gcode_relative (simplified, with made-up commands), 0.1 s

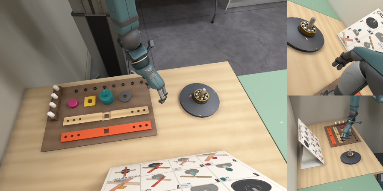R 439 383 74, 0 1 -100, 73 69 1, 67, tips 15 7 124, 24 88 125, 6 89 125. Base. Camera 774 392 605, -51 -9 -86, -9 99 -5

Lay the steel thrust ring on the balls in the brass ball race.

G91 G1 X-1.3 Y-23.8 Z-2.7 A0.1 B-0.1 C-2.0 S68.2
M100 (thumb) 0.0 -2.8 0.0
M100 (index) 0.2 1.5 0.0
